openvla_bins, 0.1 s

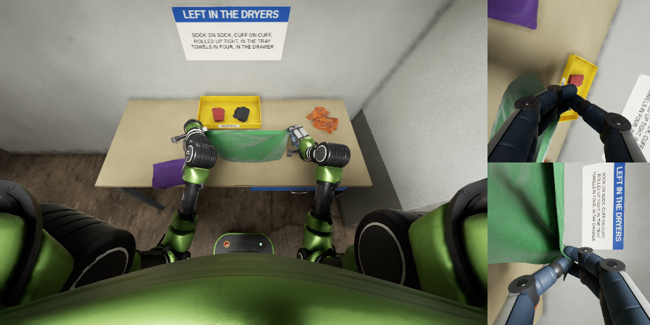R 197 -129 728, -33 -69 65, -9 -66 -75, 0, tips 0 -3 145, 12 2 147, -12 3 147. L -195 -130 729, -21 -19 96, -26 -93 -25, 0, tips 0 4 145, 12 1 146, -12 -4 148. Base. Head 0 63. Camera 1784, 0 -45 -89

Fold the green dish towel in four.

128 128 128 128 128 128 0 128 128 128 128 128 128 128 128 128 128 128 128 128 128 128 0 128 128 128 128 128 128 128 128 128 128 128 128 128 128
